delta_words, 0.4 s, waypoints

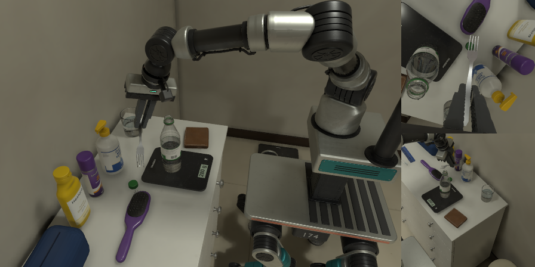R -173 550 696, -33 94 13, -91 -28 -30, 11. Camera 772, 1 65 76, 100 -1 0

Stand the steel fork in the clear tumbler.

R left 39 up 32 away 164 tipaway 21 ccw 5 tipleft 12 close 11
